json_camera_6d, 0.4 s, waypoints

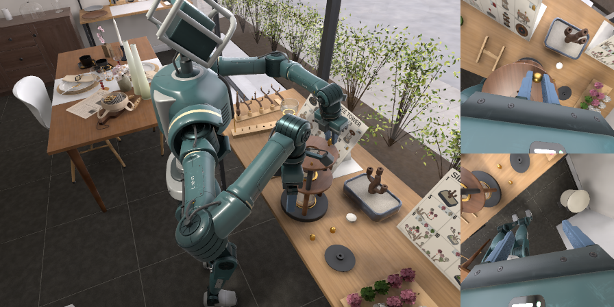R 155 104 814, 7 75 66, -2 66 -75, 97. L 371 -54 1114, 26 63 73, 57 51 -64, 20. Base. Camera 1053, -7 -75 -66
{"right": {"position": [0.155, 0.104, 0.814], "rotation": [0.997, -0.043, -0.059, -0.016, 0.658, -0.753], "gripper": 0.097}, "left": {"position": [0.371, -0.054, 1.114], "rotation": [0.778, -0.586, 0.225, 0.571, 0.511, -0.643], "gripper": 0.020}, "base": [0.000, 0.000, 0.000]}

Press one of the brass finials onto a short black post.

{"right": {"position": [0.155, 0.103, 0.814], "rotation": [0.997, -0.043, -0.060, -0.016, 0.658, -0.753], "gripper": 0.097}, "left": {"position": [0.370, -0.056, 1.112], "rotation": [0.778, -0.587, 0.225, 0.571, 0.510, -0.643], "gripper": 0.010}, "base": [0.000, 0.000, 0.000]}
